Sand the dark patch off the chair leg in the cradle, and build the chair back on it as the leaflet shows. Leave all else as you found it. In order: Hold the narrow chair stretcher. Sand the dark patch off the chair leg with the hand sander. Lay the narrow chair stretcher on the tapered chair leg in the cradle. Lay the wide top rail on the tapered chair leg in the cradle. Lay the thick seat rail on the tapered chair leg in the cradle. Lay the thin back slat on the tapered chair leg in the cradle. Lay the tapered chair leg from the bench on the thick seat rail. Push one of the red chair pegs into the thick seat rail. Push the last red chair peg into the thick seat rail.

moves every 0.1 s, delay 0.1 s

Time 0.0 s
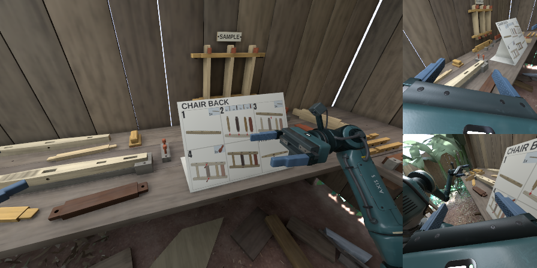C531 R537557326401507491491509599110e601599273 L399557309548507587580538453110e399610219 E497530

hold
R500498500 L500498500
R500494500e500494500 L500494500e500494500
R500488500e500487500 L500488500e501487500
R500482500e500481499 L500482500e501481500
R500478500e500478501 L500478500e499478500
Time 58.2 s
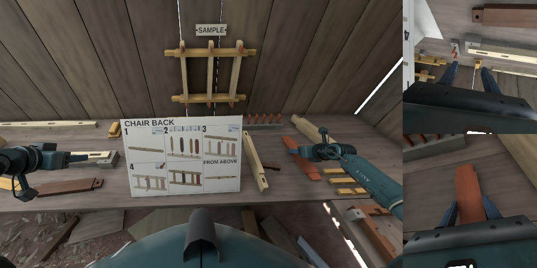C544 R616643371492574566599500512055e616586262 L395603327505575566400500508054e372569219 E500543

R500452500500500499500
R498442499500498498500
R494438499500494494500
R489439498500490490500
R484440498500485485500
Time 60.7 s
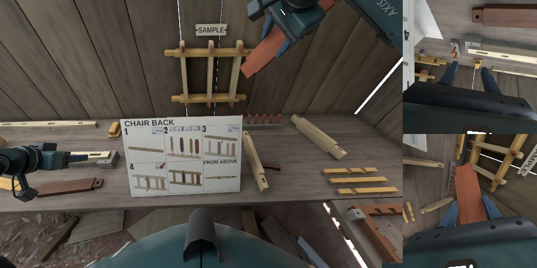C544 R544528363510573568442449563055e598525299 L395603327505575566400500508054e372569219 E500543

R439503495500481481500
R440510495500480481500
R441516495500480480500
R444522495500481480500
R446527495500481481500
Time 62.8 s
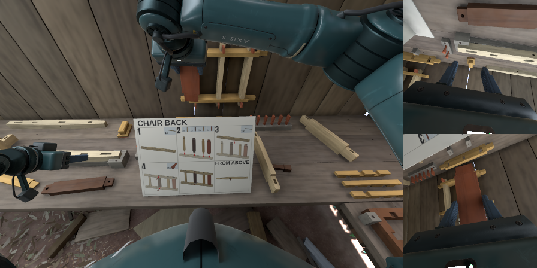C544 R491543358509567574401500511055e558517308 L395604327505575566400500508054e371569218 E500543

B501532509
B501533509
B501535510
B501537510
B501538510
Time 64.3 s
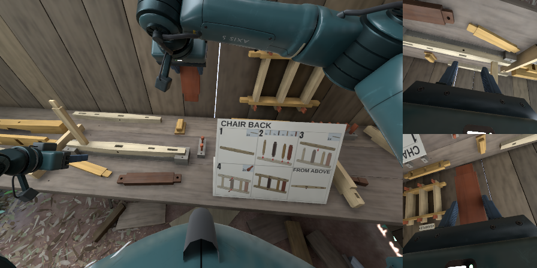C544 R491543358509567574401500512055e560517308 L395604327505575566400500508054e373569219 E500543

B501525507
B501523507
B500519505
B500516504
B500512503
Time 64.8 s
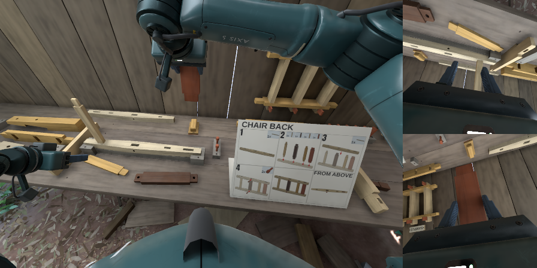C544 R491543358509567574401500512055e559517308 L395604327505575566400500508054e372569218 E500543

B501508503
B500504501
hold
hold
hold
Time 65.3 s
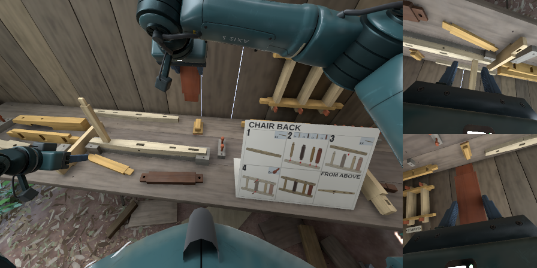C544 R491543358509567574401500512055e560517308 L395604327505575566400500508054e373569219 E500543

R500500500
hold
hold
R500512500
R500527500
R500542500
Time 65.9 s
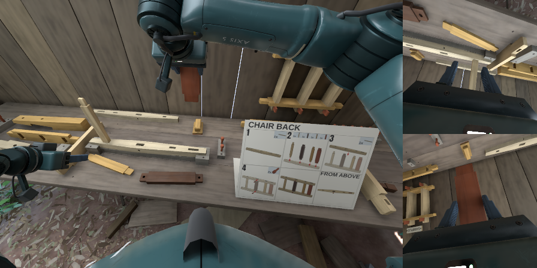C544 R491546358509567574401500511055e560520309 L395604327505575566400500508054e373569219 E500543

R500552499
R500556498
R500557498
R500556499500499500500
R500554499e498531503
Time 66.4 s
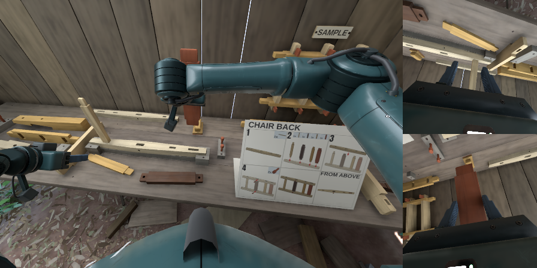C544 R491575358509567574401500512055e561534312 L395604327505575566400500508054e372569219 E500543

R500548499
R500541499
R500529499
R500519499
R500509500
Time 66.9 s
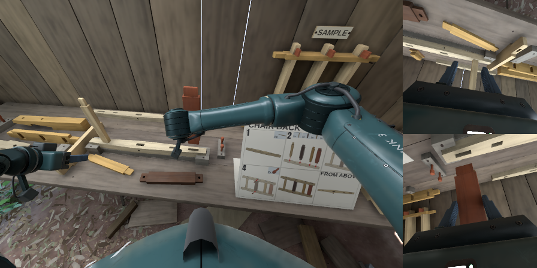C544 R491595357508567574401500511055e560544312 L395604327505575566400500508054e372569219 E500543

R499504500
hold
hold
hold
R500500499
R500503499
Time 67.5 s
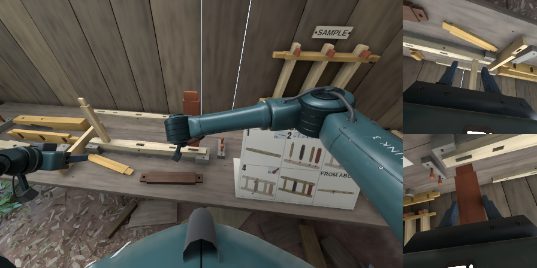C544 R491598357508567574401500511055e560545312 L395604327505575566400500508054e372569219 E500543

R499505499499500500500
R499505498
R499505498
R499505498
R498505499
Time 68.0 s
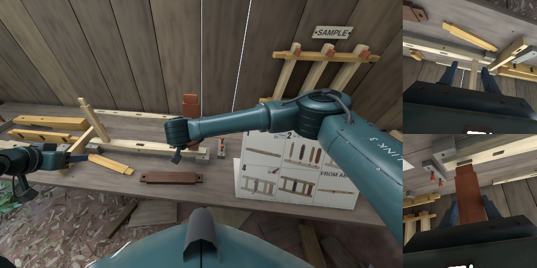C544 R490601356508567573401500511055e559547312 L395604327505575566400500508054e372569219 E500543

R499505498
R499506498
R500505500
R500504503
R500503504
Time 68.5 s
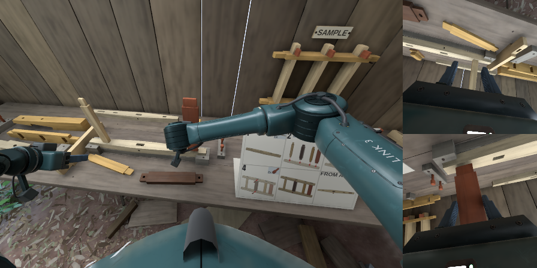C544 R490604356508567573401500511055e558548312 L395604327505575566400500508054e373569219 E500543

R500503504
R501503504
R501504504
R501504502
R500505500
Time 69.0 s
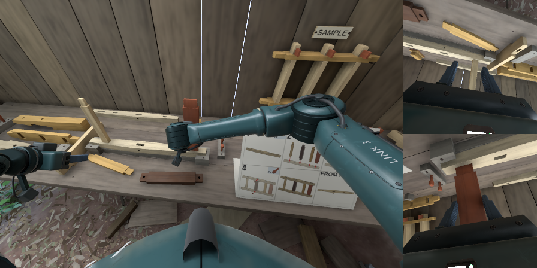C544 R490606358508567573401500511055e558549312 L395604327505575566400500508054e373569219 E500543

R499505499
R499506499
R500506499
R500506499
R500505499
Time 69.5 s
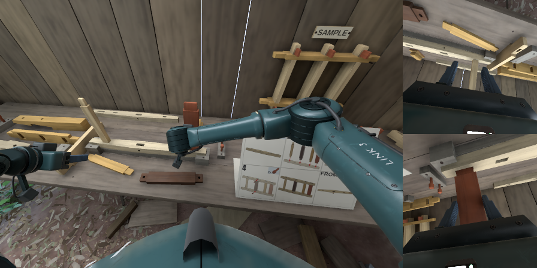C544 R490609358509567574401500511055e558551312 L395604327505575566400500508054e373569219 E500543

R499505499
R499505499
R500506499
R500506499
R500506499
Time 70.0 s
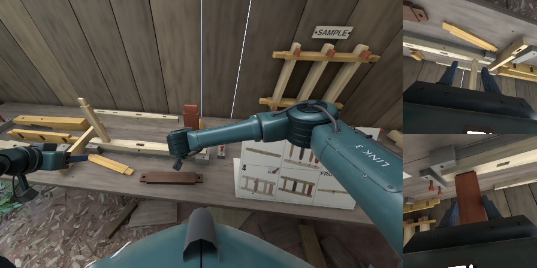C544 R490611358509567574401500511055e557552311 L395604327505575566400500508054e372569219 E500543

R500509499
R500500500500500500500
R500500500499500500500
hold
hold
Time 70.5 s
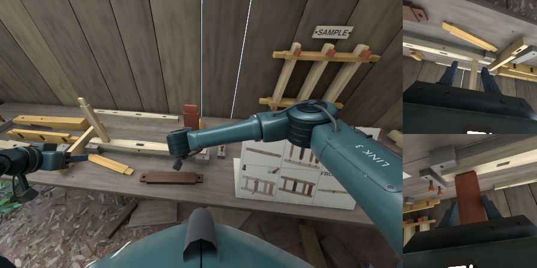C544 R490611358509567574401500511055e557552311 L395604327505575566400500508054e373569218 E500543

hold
hold
R500500499499499500525 L509503500496495496520
R500500498 L518506501492491492500
R500499494 L520507501491490491500
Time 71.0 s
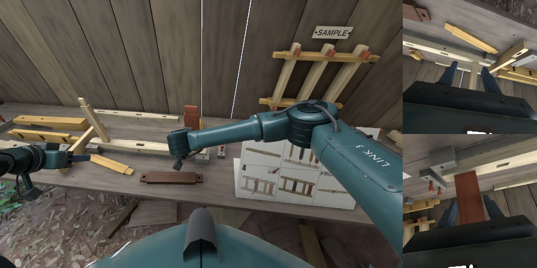C544 R490612358508567574401500511070e557552312 L399605328505578562400506501064e371566223 E500543

R499498489 L519507501491490492500
R498497486 L519506500491490492500
R498497486 L518506500491490491500e495481523
R498495482 L518507500490489491500e501504521
R497493475 L520508500490489491500
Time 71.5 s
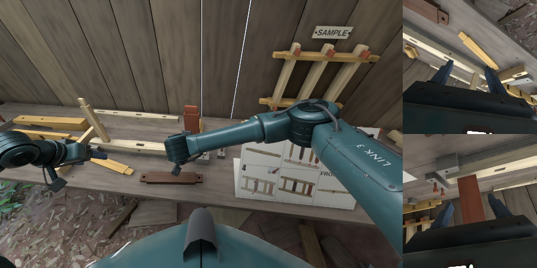C544 R489610351508567573401500511080e557552311 L408608328507586551403518482074e368558233 E500543

R496492471 L523507501490489490500
R499490474499503503500 L526508500488487489500
R505485484497508510500 L532510501485484486500
R512478492494513519500 L539512501483481484500
R517470494492518527500 L541512501482480483500
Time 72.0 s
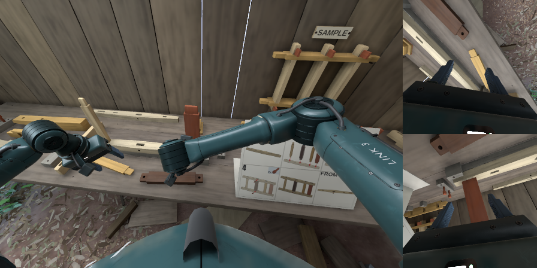C544 R491602339505572570403486521080e562550312 L425614328518594530420531448074e378579249 E500543

R520464492491522532500 L541511501481480483500
R521461492490524535500e544508491 L541511501481479483500
R521460492490524535500e542511488 L541511502482479483500
R520460493490524534500 L541510502482479483500
R520459493490524534500 L541510502482479483500
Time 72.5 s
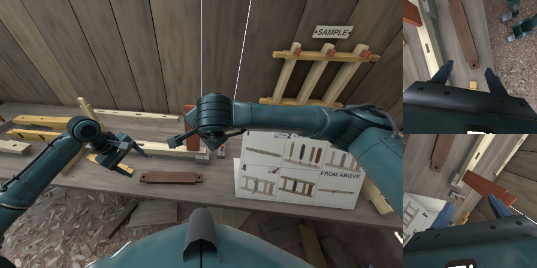C544 R501583336487580558439447559080e580553308 L445619329538592510453528416074e389590259 E500543

R520460493489525533500 L541510502482480483500
R521459493487526532500 L540509503482480483500
R520460493486527530500 L534507503485483486500
R521461494485528529500 L527506503488486489500
R522462494484528529500 L519504502492490492500
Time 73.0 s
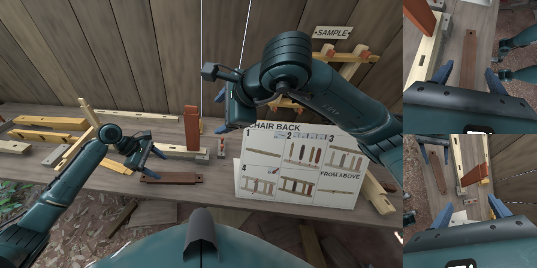C544 R514559332464578551516452586080e597556300 L466624331563578500494505400074e405601264 E500543

R526468493484528529500 L512502501495494495500
R532479491484529528500 L506501501497497497500
R538490490483530527500
R542496490483530526500
R544498489483530526500
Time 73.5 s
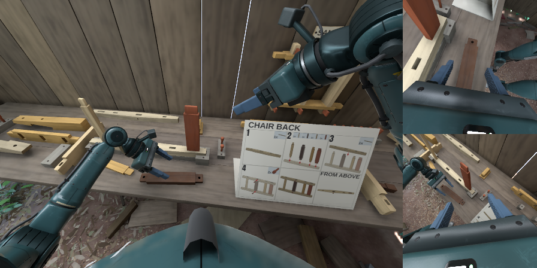C544 R532549327453572550574502567080e612560287 L470624331567574500500500400074e407603263 E500543

R544499489483529526500e534511452
R543500490483529525500e531507449
R542500490483528524500e528502446 L500500500
R541499490484528524500e523500445
R539498491485526522500e513509456
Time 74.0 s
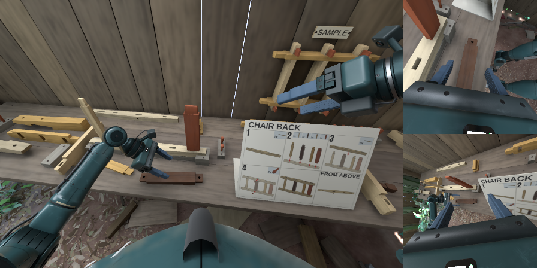C544 R553549322449566555585549519080e627563265 L470624331567574500500500400074e407603264 E500543

R538499492485525522500e500523472
R540500492485526523500e492533482
R544500491484529524500e489533486
R547500490483531524500e489527488
R548500490483532524500
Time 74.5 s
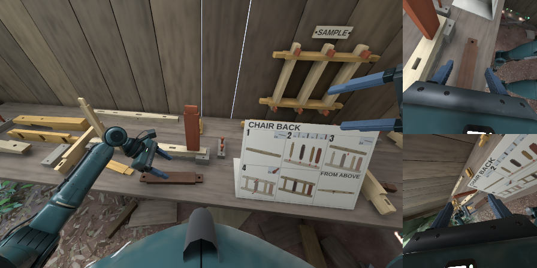C544 R575548317451561562552578464080e627575249 L470624331567574500500500400074e407603264 E500543

R546505491483532524500e494516485
R543511491484533524500e497512476
R538522493485534524500e492517472
R531533494486534523500
R527541495487534522500e474535483
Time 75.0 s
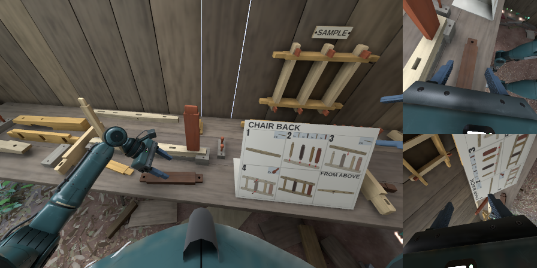C544 R599556312467562571475567430080e621587237 L470624332567574500500500400074e407603264 E500543

R525544495489535522500e469537485
R525544496491536522500e467534482
R526545495492537521500e465530480
R526546495493538520500
R526546494494538519500
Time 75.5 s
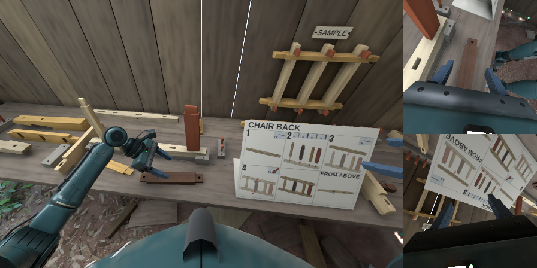C544 R612578310488565575419537455080e607602229 L470624332567574500500500400074e407603264 E500543

R527546494494538519500
R527546493494538519500
R522539494496532516500
R516530495497525513500
R509517497498514507500
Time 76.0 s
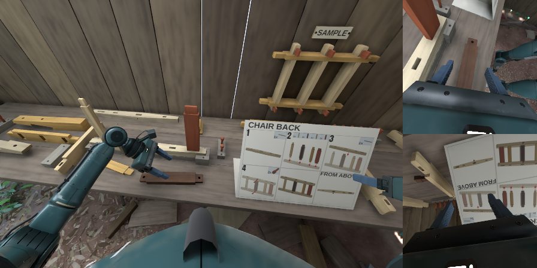C544 R625601306513573567401504515080e589612224 L470624331567574500500500400074e407603263 E500543

R503506499499505502500
R501501500499501500500
hold
R500500500
L504507500
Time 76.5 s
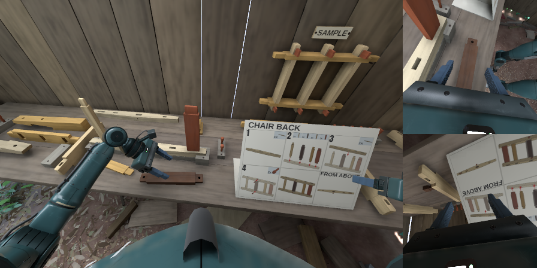C544 R627604306516575564403501524080e587613225 L470624331567574500500500400074e407603263 E500543

L509516500
L513525500
L515532500
L513531500
L508525500
